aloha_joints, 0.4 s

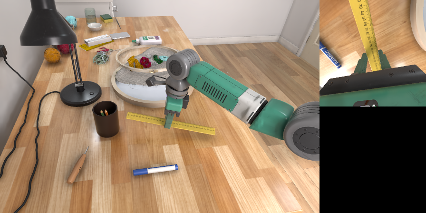R joints 32 21 19 81 -3 -94 -35, 379 -368 59, 12 -4 -99, -27 -96 0, 33. Torso joints 331. Camera 526 176 585, -16 -75 -64, -98 18 4
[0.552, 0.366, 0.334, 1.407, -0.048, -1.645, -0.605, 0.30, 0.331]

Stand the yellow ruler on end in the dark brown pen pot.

[0.548, 0.243, 0.386, 1.666, 0.205, -1.558, -0.705, 0.21, 0.331]
